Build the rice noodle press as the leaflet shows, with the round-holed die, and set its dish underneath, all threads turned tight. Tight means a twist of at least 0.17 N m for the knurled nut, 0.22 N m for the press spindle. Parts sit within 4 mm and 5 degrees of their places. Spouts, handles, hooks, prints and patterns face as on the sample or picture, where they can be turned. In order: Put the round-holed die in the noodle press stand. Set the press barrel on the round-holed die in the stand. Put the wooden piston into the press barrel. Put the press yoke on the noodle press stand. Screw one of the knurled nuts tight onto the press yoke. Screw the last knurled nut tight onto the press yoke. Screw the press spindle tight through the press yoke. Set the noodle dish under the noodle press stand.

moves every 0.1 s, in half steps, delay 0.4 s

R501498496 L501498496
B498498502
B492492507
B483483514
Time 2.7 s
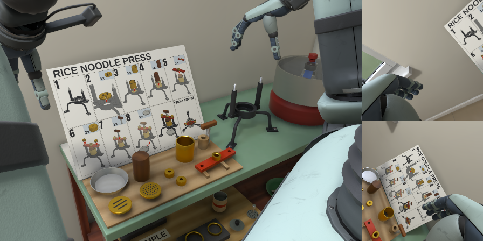C531 R541553415499600499419500558081t513490603i518589604m503590605r489590602e540484348 L439555363500600500581500442081t513510603i518411604m503411605r489410602e470495281

B475473521
B468466527
R510500501 B462459532
B458455536
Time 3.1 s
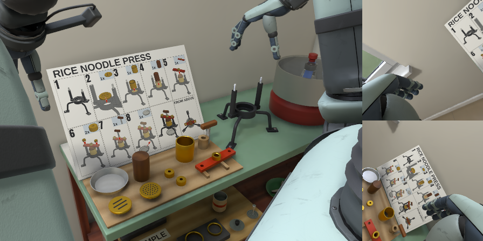C531 R541553415500600499418500557081t513490603i518589604m503590605r489590602e543484349 L441556361500600500582500443081t513510603i518411604m503411605r489410602e475495280

B456452539
B455451540
B455451539
B457454537
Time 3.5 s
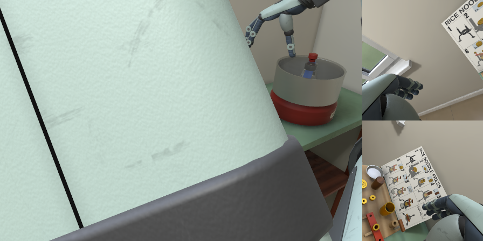C531 R552552419499600499413499549081t513490603i518589604m503590605r489590602e558484353 L457555356500600500587500451081t513510603i518411604m503411605r489410602e497495278

B460457534
B466463530
B472470525
B479478518
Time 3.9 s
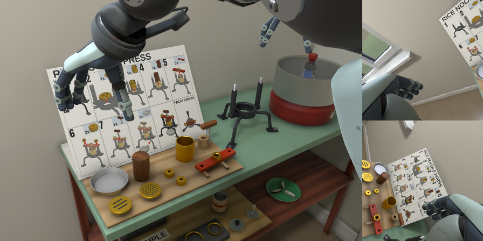C531 R563553426499600499408500539081t513490603i518589604m503590605r489590602e576484361 L475555352500600500592500461081t513510603i518411604m503411605r489410602e524495279

B486486511
hold
hold
hold
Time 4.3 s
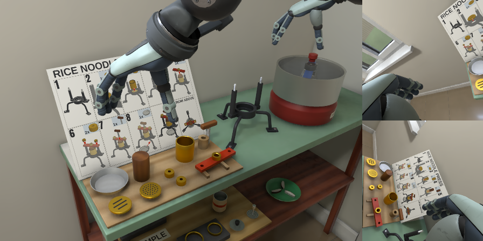C531 R569553431499600499405500532081t513490603i518589604m503590605r489590602e587484366 L488555351500600500595500468081t513510603i518411604m503411605r489410602e541495281

hold
hold
hold
hold
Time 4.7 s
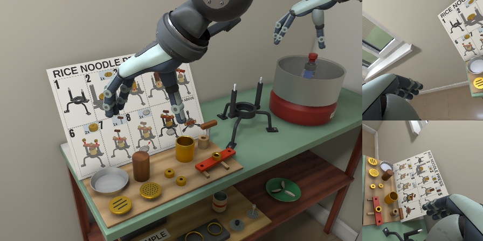C531 R569553431500600499405500531081t513490603i518589604m503590605r489590602e588484367 L488555350500600500595500469081t513510603i518411604m503411605r489410602e543495282

hold
hold
hold
Rr500498500 L503498499
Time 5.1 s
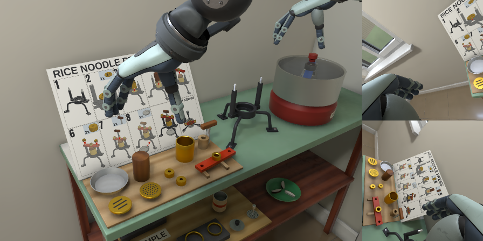C531 R570553431499600499405500531081t513490603i518589604m503590605r489590602e589484367 L489555351500600500595500469081t513510603i518411604m503411605r489410602e543495282

Ri501500500m501500500r500479500
Ri502500500r501453487
Rm502500500r502449465
Rr502465454
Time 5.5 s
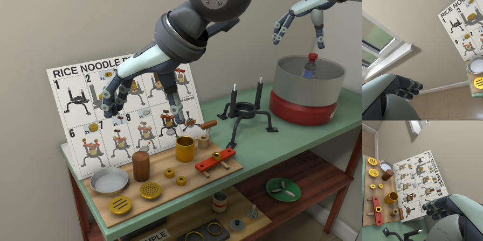C531 R569553431499600499405500531081t513490603i518589604m503590605r489590602e589484367 L488555351500600500595500469081t513510603i518411604m503411605r489410602e543495282

Rr501488467
Rr501498484
Rr500500495
hold
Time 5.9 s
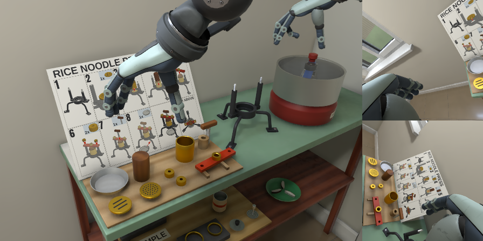C531 R570553431499600499405500531081t513490603i520589604m505590605r491535572e589484367 L489555351500600500595500469081t513510603i518411604m503411605r489410602e543495282

R496502501501498498500
R477510507504494495500
R451522513506490489500
R425538517509484484500
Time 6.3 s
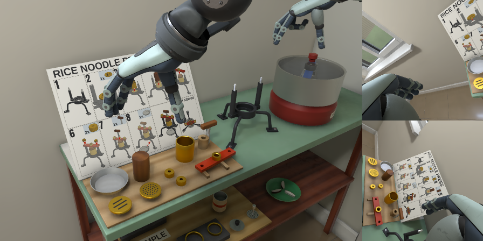C531 R569553431499600499405500531081t513489603i520589604m505590605r492534556e589484367 L489555351500600500595500469081t513510603i518411604m503411605r489410602e543495282

R398554517512478483500
R371574508511472485500
R353596492509468486500e420562520
R341618471507464492500e420574520
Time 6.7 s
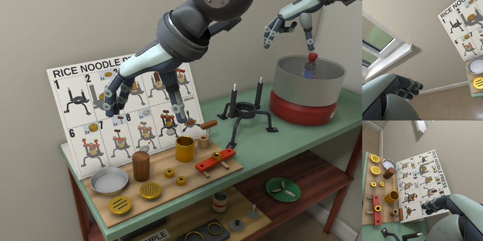C531 R560557435507600503403506524081t513489603i520589604m505590605r491534556e582487370 L489555351500600500595500469081t513510603i518411604m503411605r489410602e543495282

R334634447503464499500e420586518
R338644423497466503500e424596515
R353642403491468508500e435596512
R373636388487472513500e445596507
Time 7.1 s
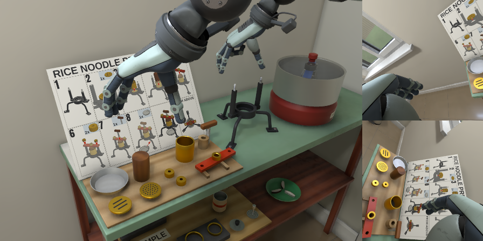C531 R531577435516598511401516503081t513489603i520589604m505590605r491534556e565500374 L488555351500600500595500469081t513510603i518411604m503411605r489410602e543495282

R396618388487480515500e456588505
R419598395485486514500e467578504
R440570415485490512500e479562506
R461546439490494511500
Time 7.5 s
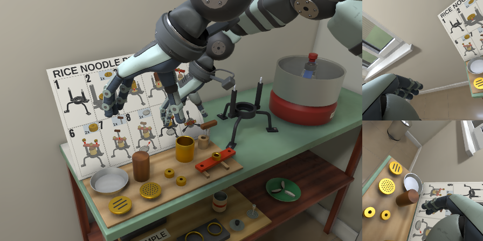C531 R499607418509599509403511479081t513489603i520589604m505590605r491534556e552519377 L488555351500600500595500469081t513510603i518411604m503411605r489410602e543495282

R482524467494498506500 L503500497
R496508486
hold
hold
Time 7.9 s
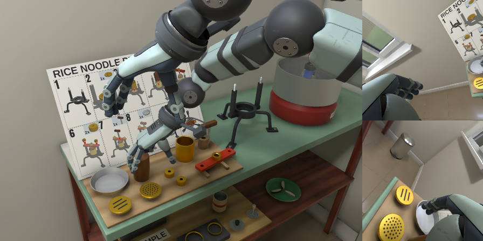C531 R484624401501600500404501471081t513489603i520589604m505590605r491534556e546532377 L489555351500600500595500469081t513510603i518411604m503411605r489410602e544495282

hold
hold
hold
R503496497
R504494495
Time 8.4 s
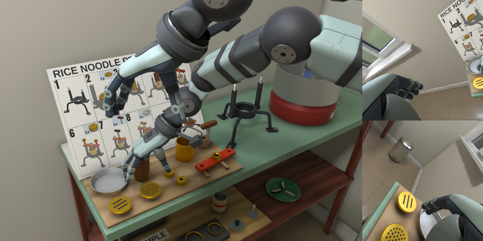C531 R483625399500600499404499471081t513489603i520589604m505590605r491534556e546533377 L489555351500600500595500469081t513510603i518411604m503411605r489410602e544495282

hold
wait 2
R502508501t500502501i500495501m500498500
R502516501502502501500t500506501i500492501m500494500
R502520501502504501500t500509501m500491500
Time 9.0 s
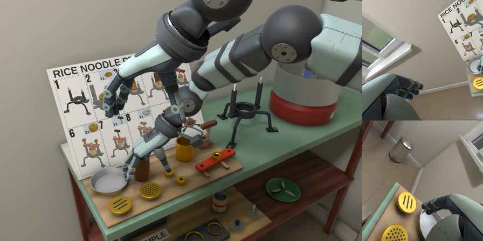C531 R484624399500600499404499471081t513489603i520589604m505590605r491534556e546532377 L489555351500600500595500469081t513510603i518411604m503411605r489410602e543495282

R503518499500506500500i500495500m500495500
R502518501500506500500t500505500i500497500m500495500
R502520501500506500500t500505501i500497500
R502520501500506500500t500518501i500491501m500490500r500500498
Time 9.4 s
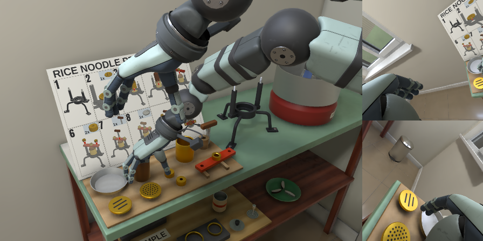C531 R484627400500600500404500472076t513495604i520582605m505584605r491534556e546534377 L489555351500600500595500469081t513510603i518411604m503411605r489410602e543495282

R504520501500506500500t500501500i501500500m500498500r501500500
R504524499t500497499i500502500r501500500
R503528499r500500501
R501524498
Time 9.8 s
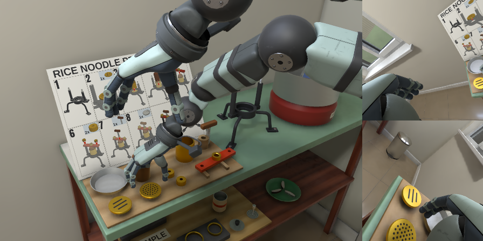C531 R484632400500600499403500477062t513503605i520577606m505579605r491534555e545537377 L489555351500600500595500469081t513510603i518411604m503411605r489410602e543495282

R501520498
hold
R503502497
hold
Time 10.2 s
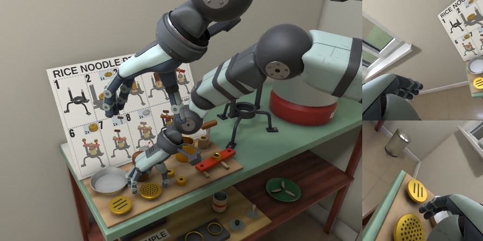C531 R484638400500600499402500478065t513501604i520579606m505578605r492534555e545541378 L489555351500600500595500469081t513510603i518411604m503411605r489410602e543495282

hold
Rt500503500i500499500m500498500
Rt500506500i500496500m500495500
R503498497502502501500t500506500
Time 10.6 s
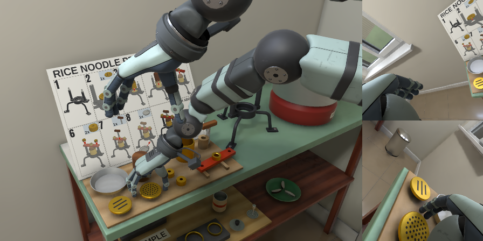C531 R484639400500600499402500478066t513500604i520579606m505578605r492534556e545542379 L489555351500600500595500469081t513510603i518411604m503411605r489410602e543495282

Rt500506500i500496500m500495500
Ri500496500m500495500
Ri500496500
Rt500501500i500496500m500499500
Rt500505500i501500500m500499500r500500499
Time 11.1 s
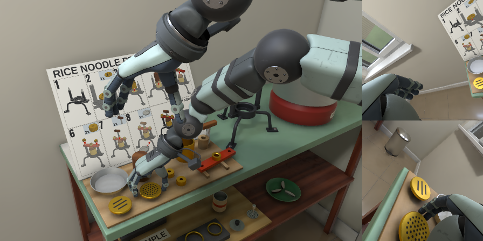C531 R484639400500600500402500479056t513506604i520575606m505573605r492534556e544542378 L489555351500600500595500469081t513510603i518411604m503411605r489410602e543495282

Rt500507500m500498500r500500497
Rt500508500i500499500m500497500
R503494499m500496499
R503480499i499497500r500500498
R508462503500502500500t500505500r500500498
R524440516500506500500r500500498
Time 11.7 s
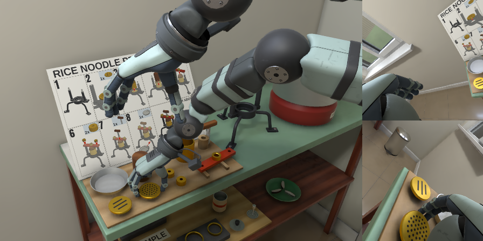C531 R484639400500600500402500479051t513509604i520573606m505572606r492534553e544542378 L489555351500600500595500469081t513510603i518411604m503411605r489410602e543495282

R546430534500512500500
R565436553500518500500
R577450561500522500500t500506500r500501499
R583460567500524500500
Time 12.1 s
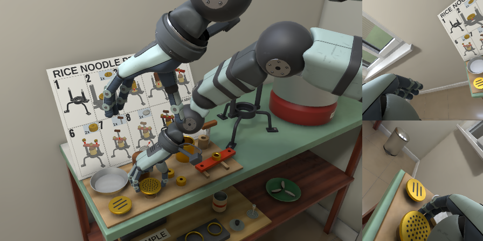C531 R486632402500600500402500481051t513508605i520572606m505572605r492534551e545536377 L489555351500600500595500469081t513510603i518411604m503411605r489410602e544495282

R584464570500526500500
R582466569500528500500
R583466567500530500500e527470521
R583466567500532500500
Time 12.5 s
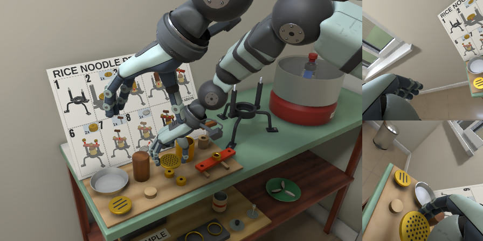C531 R501621414499600500400499496051t513508605i520572606m505571605r492535550e551523380 L489555351500600500595500469081t513510603i518411604m503411605r489410602e543495282

R585466568501534498500
R583466567500534500500
R585466568500536500500
R584466570500534500500
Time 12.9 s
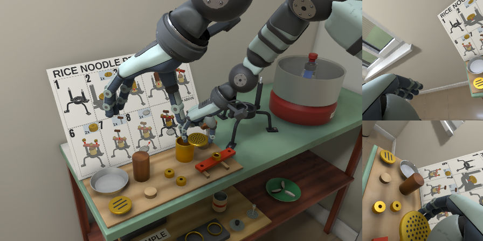C531 R519615428499600500402499518051t513508605i520572606m505571605r492535550e558516385 L489555351500600500595500469081t513510603i518411604m503411605r489410602e543495282

R584466570501532498500
R583466567501532498500
R581468567500530500500
R574476571500528500500
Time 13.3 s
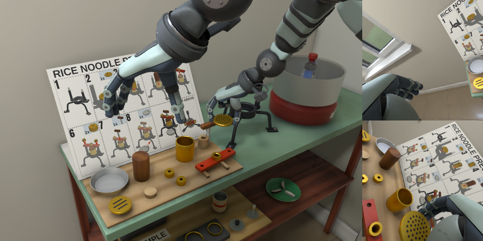C531 R537608442499600500409499542051t513508605i520572606m505571605r492535550e566509391 L489555351500600500595500469081t513510603i518411604m503411605r489410602e543495282

R562486575502524501500
R539502572502520501500
R516518566500516500500
R492536563500514500500
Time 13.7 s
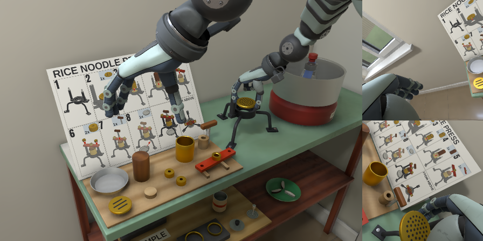C531 R554603457499600499421500561051t513508605i520572606m505571605r492535550e575506397 L489555351500600500595500469081t513510603i518411604m503411605r489410602e543495282

R478544560502512501500
R477538545502508501500
R482526528500504500500
R490512511
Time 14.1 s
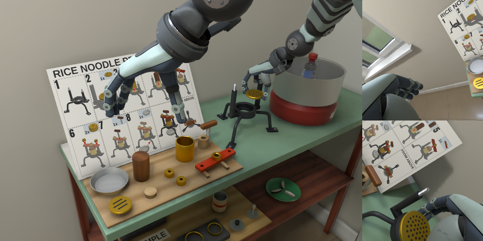C531 R559607472499600499429500570051t513508605i520572606m505571605r492535550e578513405 L489555351500600500595500469081t513510603i518411604m503411605r489410602e543495282

R497502501502502501500
R501496496
hold
hold
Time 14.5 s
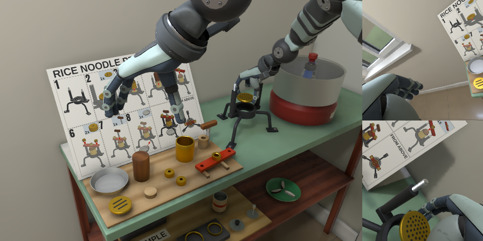C531 R555613479500600499432501573051t513508605i520572606m505571605r492535550e578521410 L489555351500600500595500469081t513510603i518411604m503411605r489410602e543495281

R504506499497498501500
R508516501495498503500
R509520499492500504500
R507518498495500503500
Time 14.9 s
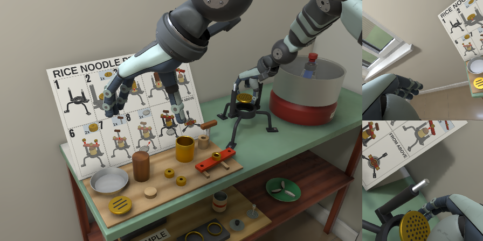C531 R555613479500600500432500574051t513508605i520572606m505571605r492535550e577520410 L489555351500600500595500469081t513510603i518411604m503411605r489410602e543495281

R503516497497500501500
R501510496
R501504498
hold
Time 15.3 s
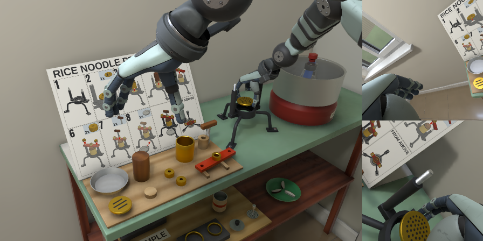C531 R557618480498600496432502573051t513508605i520572606m505571605r492535550e580524413 L489555351500600500595500469081t513510603i518411604m503411605r489410602e543495281

hold
hold
Rt500503500i500499500m500498500
Rt500499500i500499500m500499500
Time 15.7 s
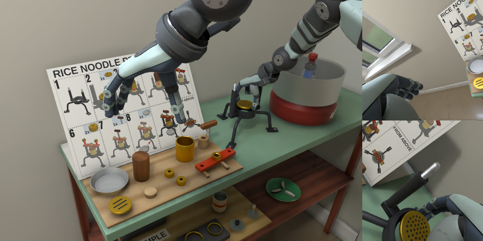C531 R556619480497600495432502573051t513508605i520572606m505571605r492535550e580525414 L489555351500600500595500469081t513510603i518411604m503411605r489410602e543495281

Ri500501500m500501500
hold
Rt500499500i500502500m500502500
Ri500502500m500502500
Rt500496500i500503500m500504500
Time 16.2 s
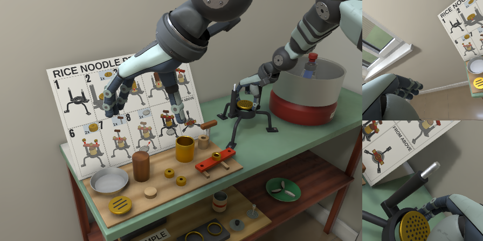C531 R557619480497600495432502573053t513506605i520572606m505572605r492535550e580525414 L489555351500600500595500469081t513510603i518411604m503411605r489410602e543495281

Rt500497500i500502500m500503500
hold
hold
Rt500499500r500499502
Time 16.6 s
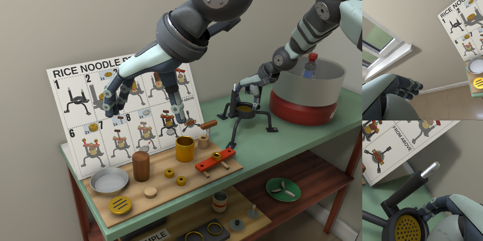C531 R557619480497600495432502573056t513506605i520574606m505574605r492535550e580525414 L489555351500600500595500469081t513510603i518411604m503411605r489410602e543495281

Rr500499503
hold
Rr500500502
hold
R501488496t500497500i500503500m500503500r500500501
R501474496r500500502
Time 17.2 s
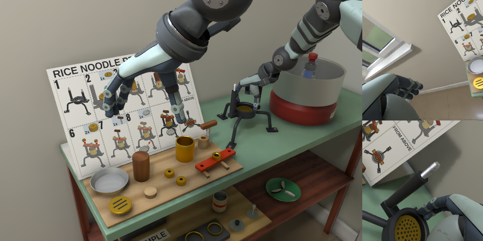C531 R557619480497600495432502573060t513503605i520575606m505576605r492534553e580525414 L489555351500600500595500469081t513510603i518411604m503411605r489410602e543495281

R499448496500496500500e498478487
R498422493500492500500
R490406486502490501500r500500501
R480400477502488501500
R464414463503484499500
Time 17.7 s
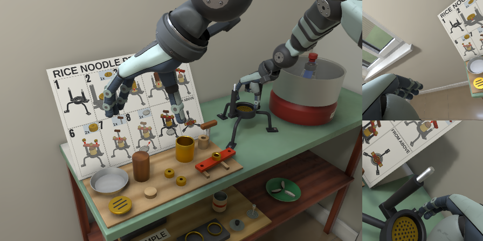C531 R556614480497600495431502572065t513500605i520578606m505578605r492534554e580522412 L489555351500600500595500469081t513510603i518411604m503411605r489410602e543495281

R447440451503482499500
R433474440501480498500
R425502433500478500500
R426526431502478501500
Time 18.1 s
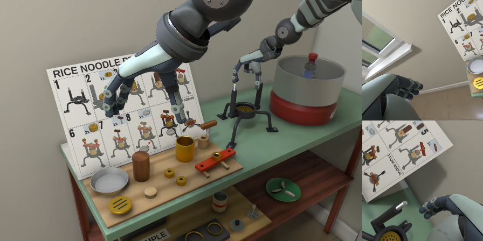C531 R552595476498600496425501566066t512500605i520578606m505578605r492534555e580511405 L489555351500600500595500469081t513510603i518411604m503411605r489410602e543495281

R427542434502478501500
R429550434503478499500
R431552435503478499500
R431554435502480501500
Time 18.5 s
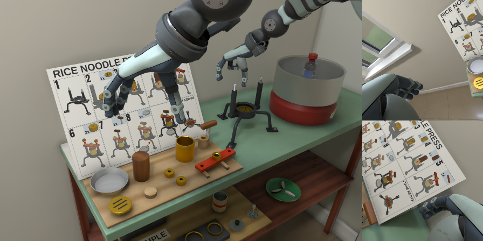C531 R536594463498600497415500553066t512500605i520578606m505579605r492534555e573509398 L489555351500600500595500469081t513510603i518411604m503411605r489410602e543495282

R430554437502482501500
R437554441502484501500
R445550448502488501500
R458544461502492501500
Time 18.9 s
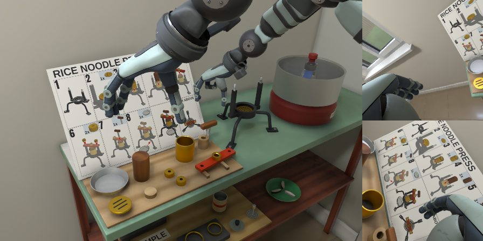C531 R520606451500600498408500540066t512500605i520578606m505579605r492534555e563515393 L489555351500600500595500469081t513510603i518411604m503411605r489410602e543495282

R475532475
R488518485500498500500
R498506493
hold
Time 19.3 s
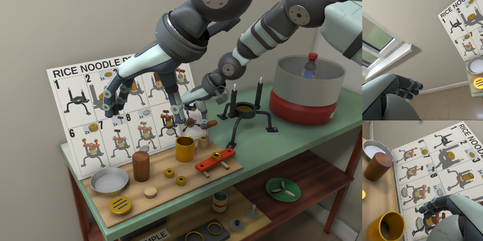C531 R508617441500600500405500531066t512500605i520578606m505579605r492534555e556523390 L489555351500600500595500469081t513510603i518411604m503411605r489410602e543495282

hold
hold
R501510498
R501522498
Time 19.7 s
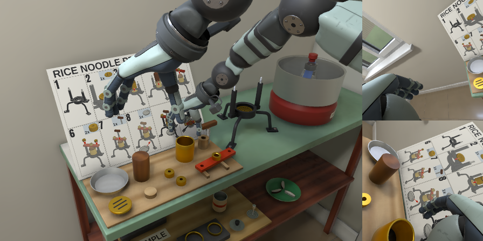C531 R506619439500600500405500530066t512500605i520578606m505579605r492534555e555525390 L489555351500600500595500469081t513510603i518411604m503411605r489410602e544495282

R501534498
R503540499
R503540499
R501534498t500501500i500499500m500498501
R501524496t500504500i500496500m500495501
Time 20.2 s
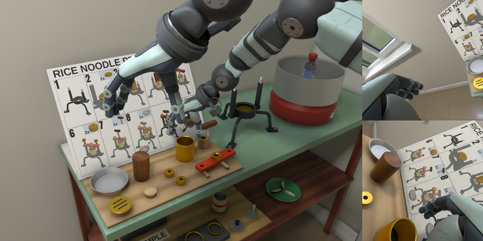C531 R506623439500600499405500530066t512500605i520578606m505579605r492534555e554528391 L489555351500600500595500469081t513510603i518411604m503411605r489410602e543495282

R501514496m500495500
Rt500504500i500496500m500495500
Rt500504500i500496500m500495500
R503498499t500504500i500496500m500495500
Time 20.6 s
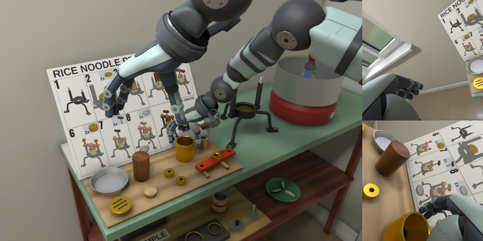C531 R506631440500600500405500530065t513500605i520578606m505578605r492534555e553534392 L489555351500600500595500469081t513510603i518411604m503411605r489410602e543495282

Rt500504500i500496500m500495500
Rt500499500i500496500m500498500
Ri500496500m500500499
Ri500499500
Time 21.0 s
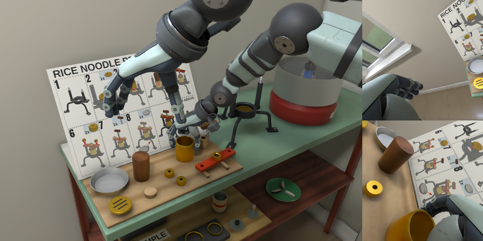C531 R506632440500600500405500530055t513505605i520573606m505571606r492534555e553534393 L489555351500600500595500469081t513510603i518411604m503411605r489410602e543495282

Rt500509500i500498500m500496499r500500499
Rt501519499i500495500m500492499r500500497
Rt501524497i499491499m500489498
Ri499490499
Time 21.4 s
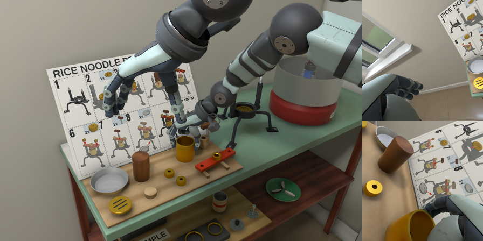C531 R506633440500600500405500530052t513504605i520569606m505570605r492534555e553534393 L489555351500600500595500469081t513510603i518411604m503411605r489410602e543495282

Rt501522497i499489499m500487498r500500498
R501496496r500500498
R502488494r500500498
R507478492r500500498e496490488
R519458481501504503500e497464476
R535442470499508502500r500501498e504440468
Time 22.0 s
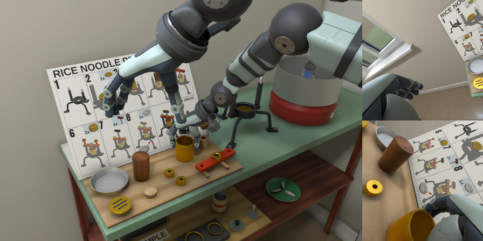C531 R507632440500600500405500530048t513508605i520569606m505569605r492534552e553534393 L489555351500600500595500469081t513510603i518411604m503411605r489410602e543495282

R554422469500510500500
R570414481501514498500
R582416502500520500500r500501498
R586426520500522500500
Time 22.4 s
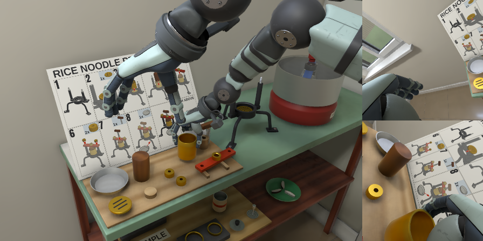C531 R510626436499600500406499533048t513508605i520569606m506569605r492534549e553527388 L488555351500600500595500469081t513510603i518411604m503411605r489410602e543495281

R588438540500522500500
R588446552498524499500
R587454562498526499500
R583460567500526500500
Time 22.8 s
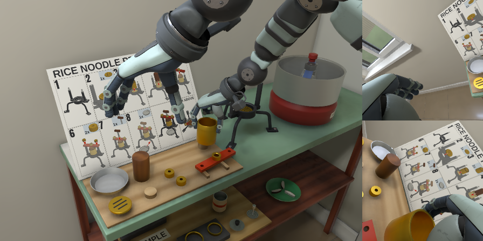C531 R525609435499600500411499545048t513508605i520569606m506569605r492536547e560510382 L489555351500600500595500469081t513510603i518411604m503411605r489410602e543495282

R579468574500524500500e532494536
R572474581500524500500
R561488590501522498500
R546504595500520500500
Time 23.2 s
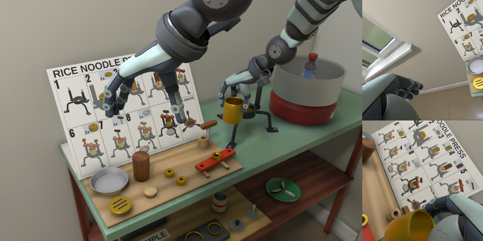C531 R544600448499600499420500560048t513508605i520569606m506569605r492536547e569503387 L489555351500600500595500469081t513510603i518411604m503411605r489410602e543495282

R522522592502516501500
R501534578502512501500
R489532553
R486522531500504500500
